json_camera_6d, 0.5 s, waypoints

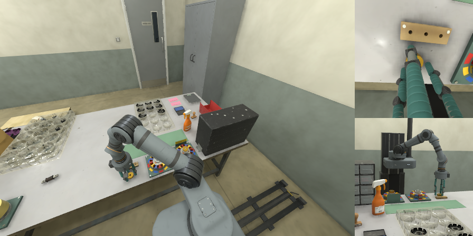R -319 383 798, 1 77 64, 32 -61 73, 54. Base. Camera 821, 0 -77 -64
{"arm": {"position": [-0.319, 0.383, 0.798], "rotation": [-0.948, -0.198, 0.247, 0.317, -0.607, 0.729], "gripper": 0.054}, "base": [0.000, 0.000, 0.000]}

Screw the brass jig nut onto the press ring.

{"arm": {"position": [-0.319, 0.385, 0.799], "rotation": [-0.947, -0.203, 0.249, 0.321, -0.608, 0.726], "gripper": 0.008}, "base": [0.000, 0.001, 0.000]}
